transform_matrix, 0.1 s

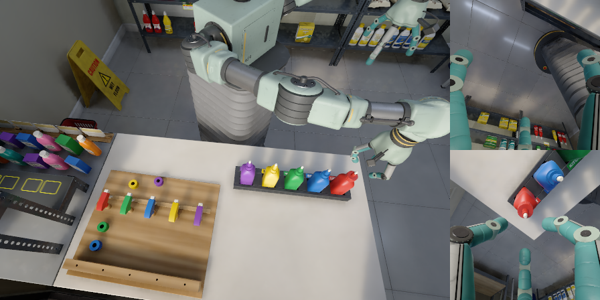R 638 -78 256, 0 0 -100, -75 66 0, 53, tips 0 -35 146, 30 17 146, -30 17 146. L 451 201 416, 0 0 -100, 0 -100 0, 142, tips 0 82 147, 71 -41 147, -71 -41 147. Base. Camera 526 -591 879, -34 34 -88, 72 69 -1
right matrix: -0.661 -0.751 -0.001 0.638 -0.751 0.661 0.002 -0.078 0.000 0.002 -1.000 0.256; gripper: 0.053; thumb: 0.000 -0.035 0.146; index: 0.030 0.017 0.146; middle: -0.030 0.017 0.146
left matrix: 1.000 0.001 -0.001 0.451 0.001 -1.000 0.000 0.201 -0.001 0.000 -1.000 0.416; gripper: 0.142; thumb: 0.000 0.082 0.147; index: 0.071 -0.041 0.147; middle: -0.071 -0.041 0.147
base: 0.000 0.000 0.000

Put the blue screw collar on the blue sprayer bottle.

right matrix: -0.661 -0.750 -0.003 0.638 -0.750 0.661 0.001 -0.078 0.001 0.003 -1.000 0.257; gripper: 0.054
left matrix: 1.000 0.000 0.000 0.451 0.000 -1.000 0.001 0.201 0.000 -0.001 -1.000 0.416
